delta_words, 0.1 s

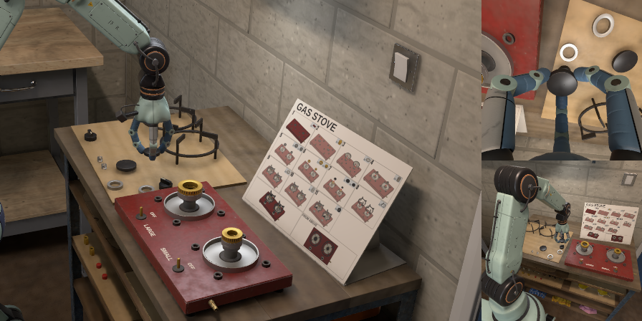R -168 851 1681, 0 100 0, -16 0 99, 36, tips 0 -25 146, 23 13 147, -23 13 147. Base. Camera 988, 3 46 89, 100 -7 0

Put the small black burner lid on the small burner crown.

R right 29 up 10 near 43 tipaway 0 close 14t500511496i487492494m513493494 B500500500
